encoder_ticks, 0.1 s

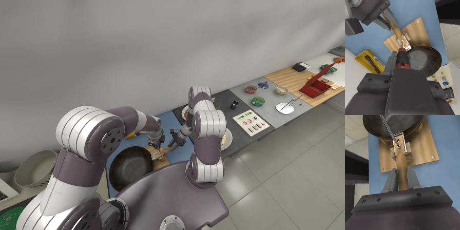R joints 23 39 47 95 60 43 9, 301 -151 111, -11 68 -72, 99 1 -14, 27. L joints -47 13 32 103 0 31 -83, 295 -69 256, 1 -1 -100, -76 65 -1, 33. Torso joints 883. Base. Camera 10 -33 892, 56 -25 -79, -41 -91 0
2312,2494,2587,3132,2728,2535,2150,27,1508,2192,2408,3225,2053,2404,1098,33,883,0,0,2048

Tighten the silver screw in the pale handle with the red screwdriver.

2313,2490,2587,3135,2729,2536,2148,17,1510,2194,2414,3229,2049,2396,849,24,883,0,0,2048
